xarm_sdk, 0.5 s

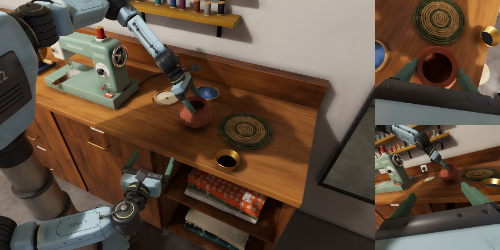R 381 138 132, -4 100 -4, 100 4 -1, 110. L 432 480 113, 56 0 -83, 0 -100 -1, 89. Camera 622 -334 742, -20 72 -67, 96 27 0
right.set_servo_cartesian([381.1, 137.9, 131.5, -166.6, -87.5, 78.9])
right.set_gripper_position(850)
left.set_servo_cartesian([431.7, 480.4, 113.1, -179.4, -33.9, -0.5])
left.set_gripper_position(690)

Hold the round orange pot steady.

right.set_servo_cartesian([380.9, 137.4, 131.8, -167.2, -87.6, 79.5])
left.set_servo_cartesian([421.6, 420.3, 149.2, -179.5, -34.6, 0.0])
left.set_gripper_position(614)
